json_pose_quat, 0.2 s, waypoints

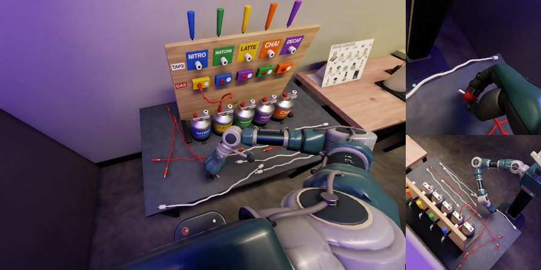R 307 -135 84, 4 0 -100, -52 85 -2, 12, tips 15 34 124, 24 61 125, 6 61 125, -10 43 56, -22 42 51. Base. Head -16 56. Camera 120 -24 720, 54 -15 -83, -28 -96 0
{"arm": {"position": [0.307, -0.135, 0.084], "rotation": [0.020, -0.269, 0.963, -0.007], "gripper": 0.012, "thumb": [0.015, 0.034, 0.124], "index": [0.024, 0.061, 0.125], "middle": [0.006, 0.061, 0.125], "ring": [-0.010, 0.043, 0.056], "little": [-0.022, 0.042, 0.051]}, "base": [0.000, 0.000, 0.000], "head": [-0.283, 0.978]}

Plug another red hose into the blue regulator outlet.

{"arm": {"position": [0.321, -0.180, 0.070], "rotation": [0.020, -0.337, 0.941, -0.008], "gripper": 0.000, "thumb": [0.019, 0.063, 0.112], "index": [0.022, 0.047, 0.120], "middle": [0.005, 0.046, 0.118], "ring": [-0.010, 0.044, 0.056], "little": [-0.021, 0.041, 0.052]}}
